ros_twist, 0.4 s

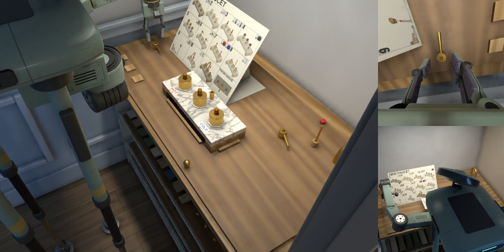R 568 387 85, 0 -1 -100, -98 20 0, 48. Base. Camera 80 -755 838, 34 59 -73, 87 -50 0

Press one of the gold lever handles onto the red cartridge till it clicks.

twist: {linear: {x: -0.001, y: -0.001, z: -0.031}, angular: {x: 0.00, y: 0.00, z: 0.16}}
gripper: {position: 0.048}
cmd_vel: {linear: {x: 0.000, y: 0.000}, angular: {z: 0.000}}
